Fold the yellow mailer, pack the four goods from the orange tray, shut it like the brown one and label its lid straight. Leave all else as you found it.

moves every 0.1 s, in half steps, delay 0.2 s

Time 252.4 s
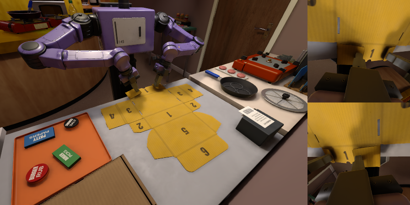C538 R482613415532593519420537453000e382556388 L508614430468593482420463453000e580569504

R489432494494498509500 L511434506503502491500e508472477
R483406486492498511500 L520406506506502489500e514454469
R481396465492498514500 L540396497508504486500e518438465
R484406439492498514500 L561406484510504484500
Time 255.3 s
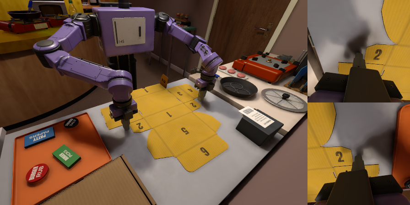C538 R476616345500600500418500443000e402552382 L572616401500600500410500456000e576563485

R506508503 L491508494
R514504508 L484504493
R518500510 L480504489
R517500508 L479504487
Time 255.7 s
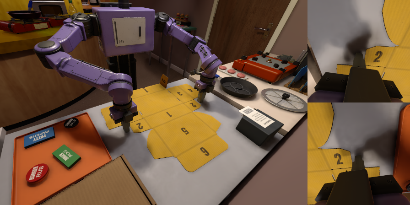C538 R476618344500600500418500443000e402553382 L571618400500600500410500456000e576564484

R511496506497500497500 L482500490499500499500
R504492501493500496500 L487494493493500496500e501508507
R504486501484500487500 L489490494482500493500e509512525
R507484504476500482500 L491484494472500489500
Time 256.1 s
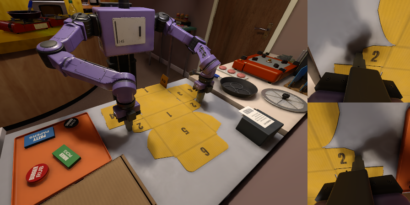C538 R479618346500600499418500443000e404552382 L570618399501600500410501455000e575564483

R509480508472500478500e443504509 L491480497466500486500
R510478510472502478500e448504510 L489478497466498486500
R511474511482512482500e465502507 L484474496474490492500
R516468513493520484500 L482468493483482500500
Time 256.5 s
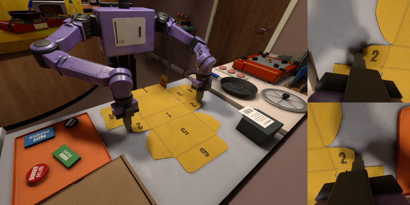C538 R479616345507599487417499444000e397552383 L569616398508599488411502455000e577565488

R521462515510516484500 L477462489489484517500
R526460517524508479500 L472460486492490531500
R533462518532500473500 L467462482495498542500e500498497
R538470521537498471500 L462468479496502547500e496504493
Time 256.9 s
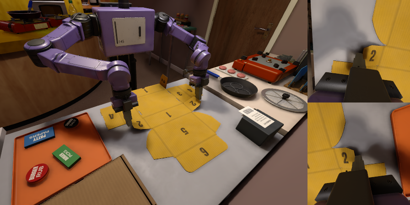C538 R480611347514597479413502451000e392551384 L567611398512597478415498448000e579564492

R544478524538496473500 L456478473496506547500e491510486
R548486525538494476500 L456486471497506545500e489512480
R550488527534492486500 L453490471504508538500e483508466
R551492531528490494500 L449494472511508528500e477502452
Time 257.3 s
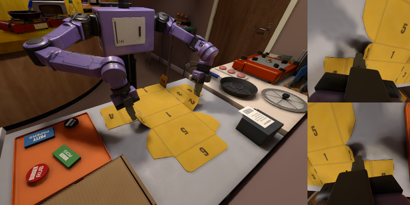C538 R485605350528596498415524454000e393551384 L561606395488596475418476448000e579564491

R554498531520490500500 L445496468510510515500e474500446
R554504531510490501500 L445504468506508508500
R553512529 L446512469501506501500
R551518531500496500500 L449520472500504500500
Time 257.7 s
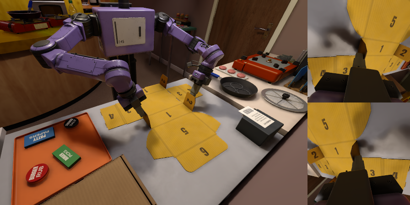C538 R494604355533593516419537455000e400552383 L553604390469593480421463451000e576565484

R550526529e540516503 L450528473
R547532527e537520505 L453532473e473518473
R547534527e537522505 L453534473e470520473
R545534525 L455534475e472518475
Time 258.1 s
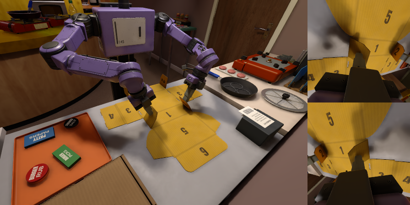C538 R503607360532593519420537453000e408553382 L545607385468593482420463453000e572566478

R538534521 L463534478e474516480
R528534517 L473532485
R516526510 L484524490
hold
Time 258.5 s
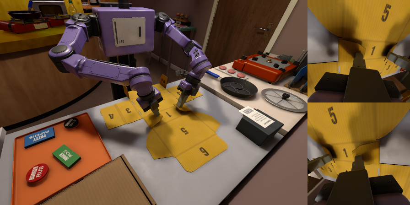C538 R510612364532593519420537453000e414557384 L537613380468593482420463453000e567568473

L496510499
hold
hold
R500488500 L497504500
R497468500 L497498500
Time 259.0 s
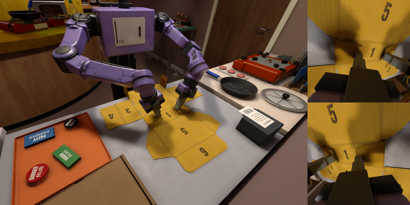C538 R512615365532593518420537453000e416558384 L536615379469593481420463453000e566569472

R491434497e486474492 L499488501
R486410494500498500500e482462490 L503476503
R480402500493488501500e486456489 L507464504501504496500
R479414513486476503500e487458490 L509456506503508491500
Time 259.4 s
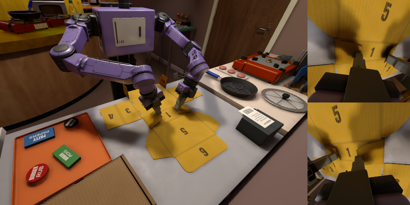C538 R511609365532593519420537453000e415555383 L536614379468593481420463453000e566569472

R476434530480466506500e480468494 L510452507504514487500
R472456545477462506500 L510452507506516486500
R469474560476460507500 L509450508507516484500
R469488568476460507500 L504452510507514484500e500468483
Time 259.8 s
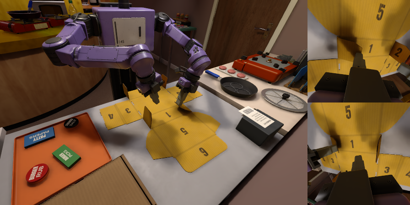C538 R508595368529595515427532440000e412549382 L537607380472595484416468456000e567566471

R471494572479460507500 L497456517506514483500e501474487
R471498572479460507500 L489462523506516483500
R471498572479460507500e486496500 L479474527506516483500
R472496571476460507510e489498500 L472486531507516484540
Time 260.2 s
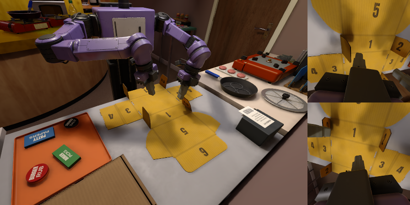C538 R502592379522597508442520421000e407546381 L537599382480597490410477463000e567560468

R472498571476460507500 L466498531507514484540
R472498571476460507518 L465506533507514484540
R472498571479460507500 L469516528506514486540
R472496571479460507514e501488499 L473526527506516486538
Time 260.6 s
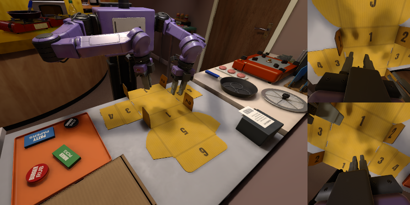C538 R498592391518598498462506408022e405545381 L533597387488599495405487471042e568557468

R472496571479460507500e508492500 L480538520506516486500e489516494
R474498572477460506513e513492499 L489546514506514486500e486522494
R475500571476460507500e518492498 L494550506
R475508568476460507510 L499550501
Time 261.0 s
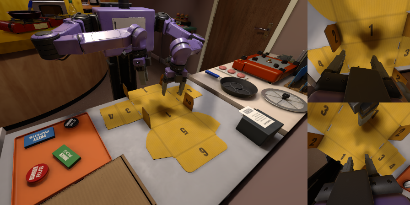C538 R493591403516598490485492401049e405543381 L528601391497600499402497479080e567557467

R478520565477460509500 L499546501
R479534558479460507500 L501540501
R483550548479460507500 L501530501
R485562538477460506500e525536505 L500522500
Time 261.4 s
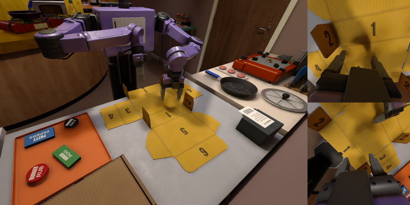C538 R489593414516597479509478403060e408542381 L528609392500600500402500482080e565561467

R489570528477462506500e520548506
R490570524477462506500e517554508
R492564520480466506500 L500502500
R494554517483470506500
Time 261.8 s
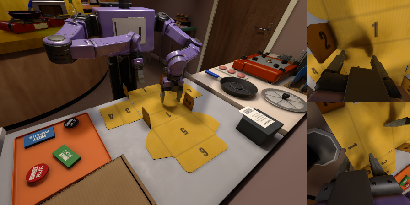C538 R486603420518594471531466411060e413547381 L528613392500600500402500482080e565563467

R496536513489480503500
hold
hold
hold
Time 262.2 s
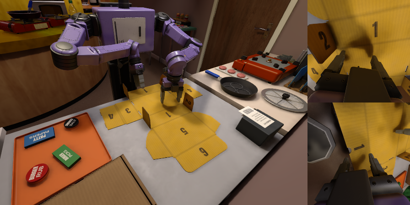C538 R485612423521591465546459421060e415553383 L528613392500600500402500482080e565563467

hold
R499514496 L499506501
R499528493 L497512500
R497542492e486528506 L496522499e492516500
R499542490e486528506 L494528497e489520500
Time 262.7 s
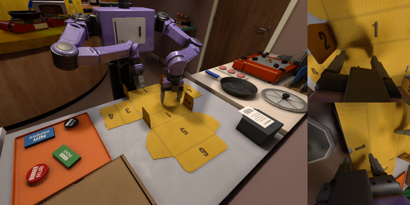C538 R485613423521591465546459422060e415554383 L528614392499600500402500482080e565563467

R504530484e487520504 L496528499
R510512479e490506501 L496524499
R510490482 L497516500
R507474487
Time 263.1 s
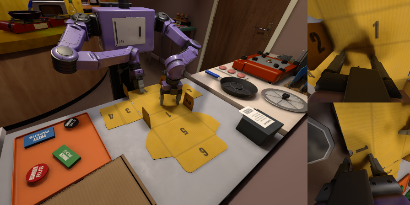C538 R485619421521591465546459422060e413558384 L527617392500600500402500481080e563566467

R506462489
R506456489
R508454483500500500500e500474494
R513454479501500501500e497478494
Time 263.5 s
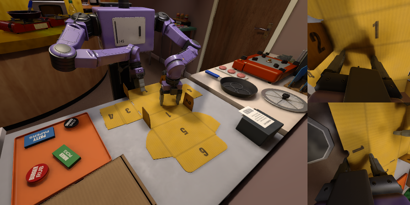C538 R486615419521591465547459421061e412556383 L527617392500600500402500481080e563566467

R515458473509500506500
R518464470518500510500
R521472465526500514500
R522478463530500515500
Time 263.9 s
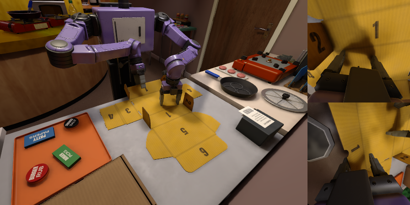C538 R487608417519593468548463420062e412552382 L527617392500600500402500481080e563566467

R521484465530502515500
R518490470531502517482e506496500
R513496479534500520500e513502501
R508500486534500520500e513504501
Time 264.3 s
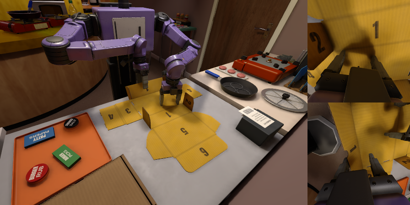C538 R490604412509598484550482415061e411548382 L527617392500600500402500481080e563566467

R504502490526500514500
R503500494
hold
R501500496500500500460
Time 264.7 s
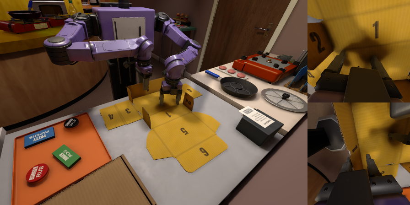C538 R491604410499600502551502414044e413548382 L527617392500600500402500481080e563566467

R501500496500500500460
R501502496500500500473
hold
hold
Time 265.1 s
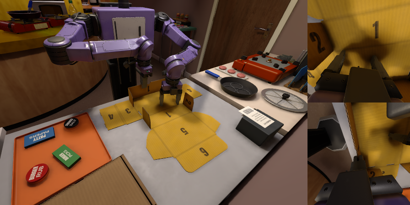C538 R491604410499600502551502414003e413548382 L527617392500600500402500481080e563566467

R500504500
R500508500
R500510500
R500512500
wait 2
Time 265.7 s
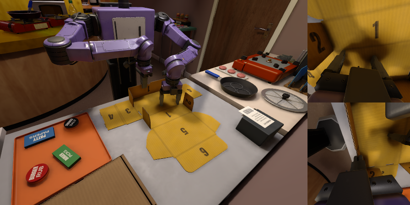C538 R492604410499600501551501414003e413548382 L527617392500600500402500481080e563566467

L497498500
L497476500503502500460
L497440500503496500460e508466489
L501406499504490501472e511450486
L516390493507480504500e510438482
L534394483510474504500e507428479
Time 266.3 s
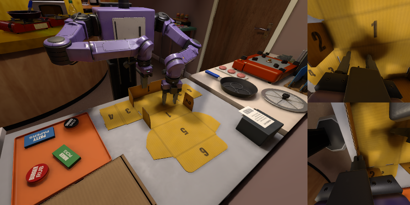C538 R492604410499600502551502414003e413548382 L527614392500600501402500481040e564564466

L562420468513470504500e498440479
L586448458513468504500e491452477
L603474450513468504500e480466475
L607490448511470503500e470474468
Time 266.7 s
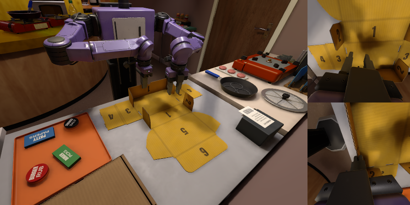C538 R492604410499600501551502414003e413548382 L531597390498600505405499468035e565553463

L590524460509476503500e470496473
L569556473504484501500e474518480
L540570488
L517562497
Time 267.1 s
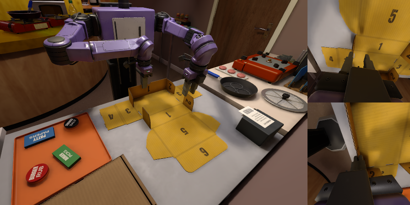C538 R492604410499600502551502414003e413548382 L548594382494599512412500452035e561548458

L503542500
L499526501500500500500
hold
hold
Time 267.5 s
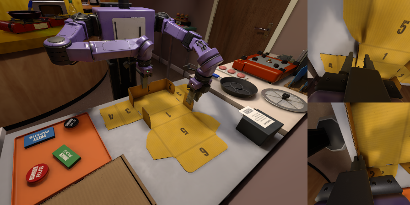C538 R492604410499600502551502414003e413548382 L553604381493599512414500449035e559552458

hold
L501502499500500500465
hold
hold
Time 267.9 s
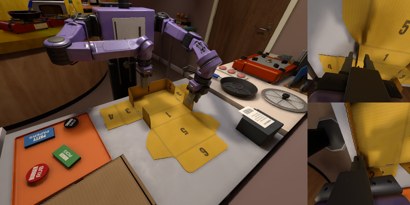C538 R492604410499600502551502414003e413548382 L553605381493599512414500449035e559553458

hold
hold
hold
L492490509500500500504
L486480520
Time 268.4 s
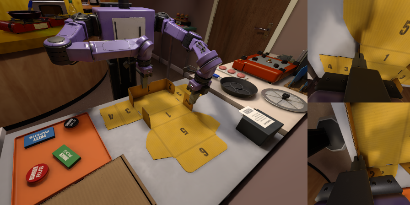C538 R492604410499600502551502414003e413548382 L553605381493599512414500449002e559553458

L478470534
L472466543500500503500e538496535
L469472545493500499500e544502544
L471480541483502494500e547510552
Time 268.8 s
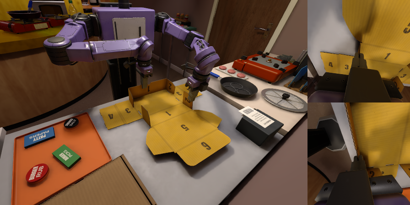C538 R492604410499600502551502414003e413548382 L552602384495599511414501448003e563552461

L472488537473502487500e547514558
L475492534467502485500e544518563
L476494533465502482500e540518562
L478496531463502480500e534522562
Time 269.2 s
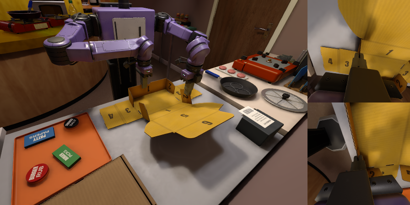C538 R492604410499600502552502414003e413548382 L548599391502600500415501448003e570553469

L479500530462502479500
L479502530462504479500
L479506530462504479500
L479508530462504479500
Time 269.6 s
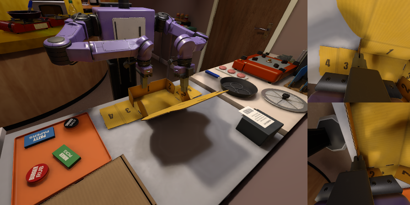C538 R492604410499600502552502414003e413548382 L545598395515596477415501448003e576556479

L479510530462502479500e512524548
L480510528462502479500e509528545
L479512527462502479500e506530542
L480516526462504479500e503528540
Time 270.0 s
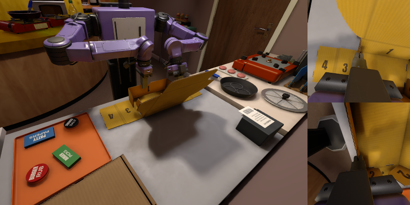C538 R492604410499600503552503414003e413548382 L542599400528585456415501448003e579559488

L480518526462504479500e500526537
L482520524463504478500e497530534
L482520524465502479500
L483518520467502482500
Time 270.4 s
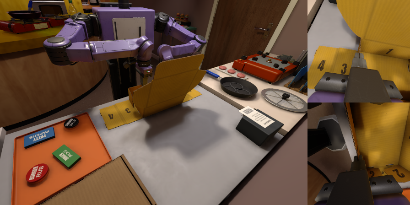C538 R492604410499600503552503414003e413548382 L540602404538568438415500448003e580564495

L487514516479502487500
L492508509489504494500
hold
hold
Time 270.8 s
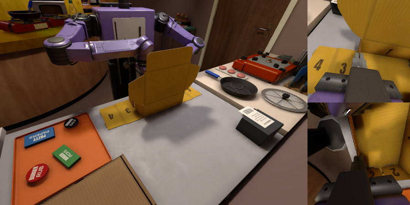C538 R491604410499600503552503415003e413548382 L538604407545552427415500448003e579569499

hold
R500508500500502500525 L493506504500502500490
R500504500
R500500500
R500490500
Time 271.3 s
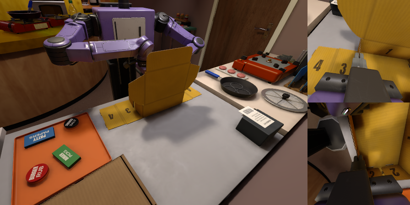C538 R491604410499600503552503415004e413548382 L538604407545551426415500448003e579569499

R499476501
R496460501501502501500
R484444493504506501500e482470496
R472436483510514499500
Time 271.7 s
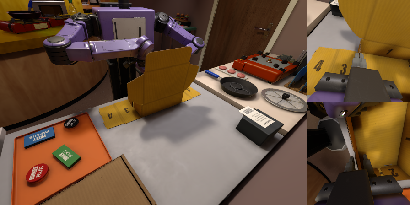C538 R491603410499600503551503414028e413548382 L537604407545550426414500449002e579569499

R456450468516522496500
R447470459521530493500
R443490452525536494500
R445500451527538496500e407514515
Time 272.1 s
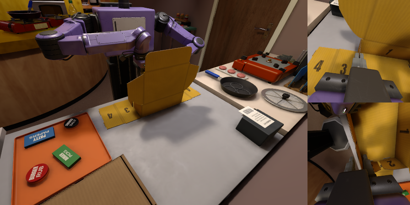C538 R488593408500600507545506411028e407542381 L537604407544550426414500449002e579569499

R446502449527538496500e414514519
R446502449525538494500e411514525
R445502448527538493500e420510527
R445500448527538493472
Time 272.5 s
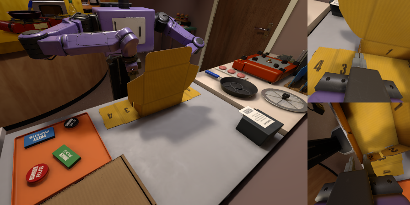C538 R478592400507598521526519405028e391544383 L537604407545550426414500449002e579569499

R445502448527538493500 L500508503500500506500
R447500448525538494500 L501508504497500511500
R447500448525538494500 L506508506494500514500
R447498448525536494500 L506508506493502516500
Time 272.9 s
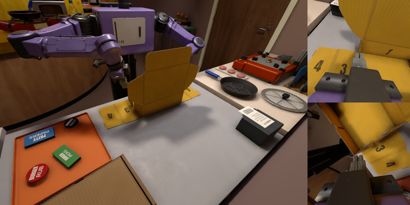C538 R469592391517593534506533406000e377545388 L537604407544550426414500449002e579569499

R447498448527536493500 L507508507492500517500
R446500447527538493500 L507508507493500518500
R447500445527538493500 L507508507493500518500
R447500445525538494500 L506508506494500517500
